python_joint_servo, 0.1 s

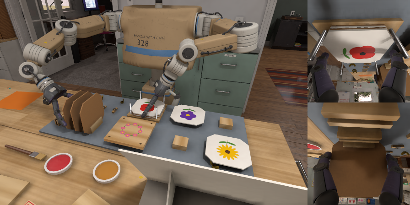R joints 92 22 -118 37 -38 63 -47, 551 -192 63, 0 73 -68, -100 0 0, 126, tips 0 -77 144, 0 77 144. L joints 95 29 -103 109 -48 2 -9, 371 61 42, 1 -50 -87, 100 3 0, 126, tips 0 85 140, 0 -84 140. Torso joints 399. Base. Camera 1059 304 482, -82 -27 -50, -31 95 0
right.servo_j([1.605, 0.389, -2.068, 0.649, -0.663, 1.108, -0.824])
right.gripper.move(0.126)
right.move_thumb(0.000, -0.077, 0.144)
right.move_index(0.000, 0.077, 0.144)
left.servo_j([1.655, 0.510, -1.804, 1.906, -0.840, 0.035, -0.162])
left.gripper.move(0.126)
left.move_thumb(0.000, 0.085, 0.140)
left.move_index(0.000, -0.084, 0.140)
torso.move(0.399)
base.move(0.000, 0.000, 0.000)

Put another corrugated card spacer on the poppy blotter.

right.servo_j([1.616, 0.393, -2.066, 0.659, -0.670, 1.106, -0.822])
right.gripper.move(0.122)
right.move_thumb(0.000, -0.071, 0.147)
right.move_index(0.000, 0.069, 0.148)
left.servo_j([1.698, 0.518, -1.776, 1.927, -0.872, 0.067, -0.124])
left.move_thumb(0.000, 0.087, 0.139)
left.move_index(0.000, -0.086, 0.139)
